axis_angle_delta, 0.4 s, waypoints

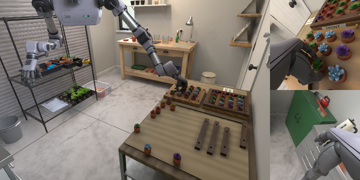R 259 -290 214, 0 0 -100, 100 0 0, 96, tips 15 -12 123, 26 105 124, 5 106 125, -16 106 122, -40 102 103. L 194 714 54, 0 0 -100, 25 -97 0, 19, tips 14 -22 124, 22 -68 126, 5 -45 64, -12 -42 57, -28 -40 52. Base. Camera 1235 317 622, -88 4 -46, 5 100 -2

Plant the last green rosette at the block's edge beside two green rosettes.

right position: 0.0 0.0 0.0
left position: 0.0 0.0 1.7; gripper: 2.7; thumb: 0.1 0.3 0.0; index: 0.1 -0.6 0.0; middle: 0.0 0.1 0.6; ring: 0.0 0.2 0.6; little: 0.0 0.1 0.4
